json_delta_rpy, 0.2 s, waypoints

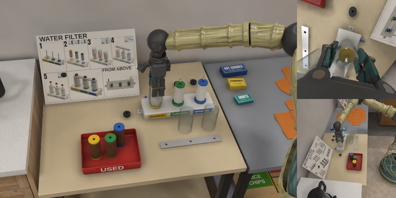R 782 -461 136, 0 0 -100, 75 -66 0, 56. Camera 135 426 1132, 44 -57 -70, -78 -63 2

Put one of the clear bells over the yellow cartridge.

{"arm": {"position": {"x": 0.3, "y": -0.7, "z": -5.8}, "grip": 0.42}}
